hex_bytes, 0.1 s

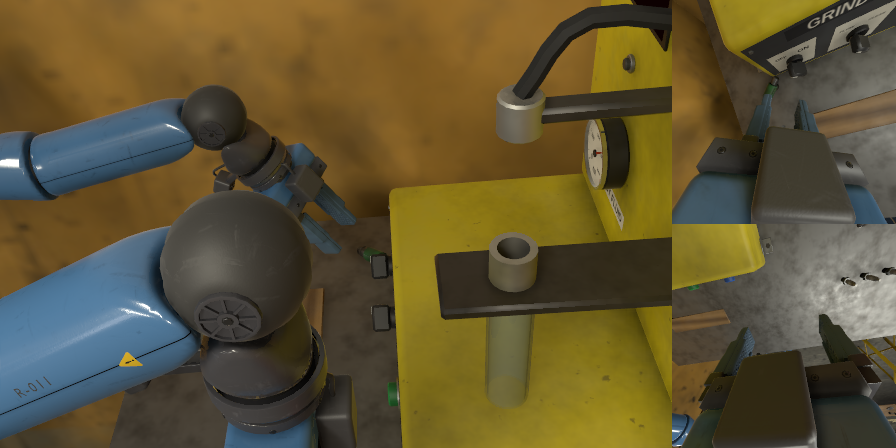R -79 474 273, 0 100 0, -2 0 -100, 94. L -74 635 741, 54 84 0, -47 30 -83, 36. Camera 738, -7 64 76, 99 12 0

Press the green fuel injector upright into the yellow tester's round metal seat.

8008008008008008000007E67C58897E277788D9F4
